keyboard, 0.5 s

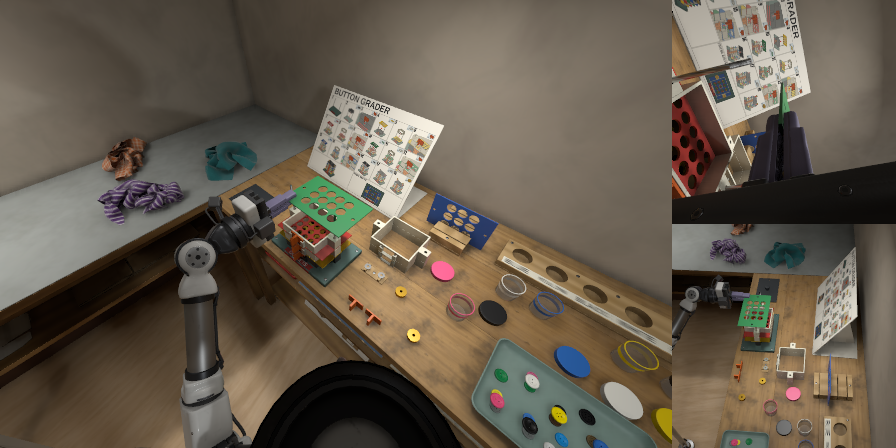R -103 386 441, 68 0 73, 0 -100 0, 3. Base. Head 10 47. Camera 593, 0 73 68, 100 0 0

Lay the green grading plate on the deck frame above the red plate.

> a33 f11 w31 x3
